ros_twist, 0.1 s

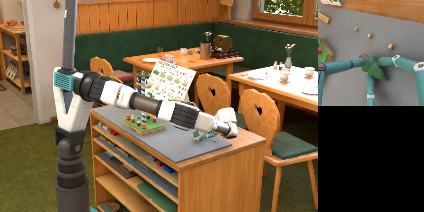R 581 -326 792, 24 75 -62, -19 -58 -79, 27, tips 0 -19 199, 18 11 199, -18 10 199. Base. Camera -987 -1546 1628, 68 66 -32, 69 -72 0

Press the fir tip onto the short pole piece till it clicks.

twist: {linear: {x: 0.000, y: 0.000, z: -0.010}, angular: {x: 0.00, y: 0.00, z: 0.00}}
gripper: {position: 0.013}
thumb: {thumb_x: 0.000, thumb_y: 0.000, thumb_z: 0.000}
index: {index_x: 0.000, index_y: 0.000, index_z: 0.000}
middle: {middle_x: 0.000, middle_y: 0.000, middle_z: 0.000}
cmd_vel: {linear: {x: 0.000, y: 0.000}, angular: {z: 0.00}}
